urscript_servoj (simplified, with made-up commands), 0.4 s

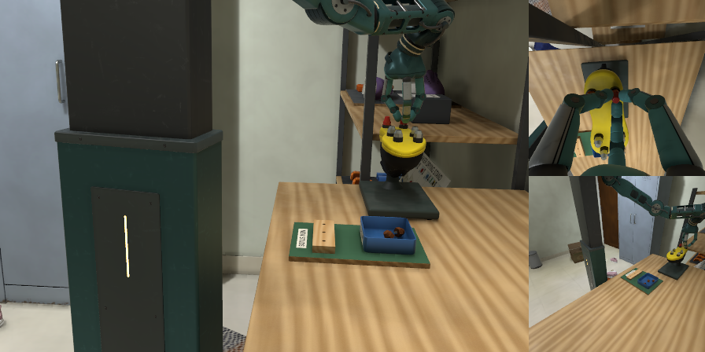R joints 49 52 42 36 -106 66, 486 -368 1015, 7 -7 -99, -35 -93 4, 10, tips 0 -15 152, 11 6 152, -10 6 152. Torso joints 814. Base. Camera -880 -432 1207, 93 28 -25, 29 -96 1
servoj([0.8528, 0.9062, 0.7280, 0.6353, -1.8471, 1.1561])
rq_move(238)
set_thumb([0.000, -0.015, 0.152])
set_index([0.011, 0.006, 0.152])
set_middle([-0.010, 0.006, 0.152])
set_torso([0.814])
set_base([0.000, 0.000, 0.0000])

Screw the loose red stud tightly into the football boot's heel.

servoj([0.8597, 0.6547, 1.2042, 0.6540, -1.4903, 1.9703])
rq_move(255)
set_thumb([0.000, -0.003, 0.147])
set_index([-0.004, -0.002, 0.144])
set_middle([0.001, -0.001, 0.144])
set_base([0.000, 0.000, 0.0002])
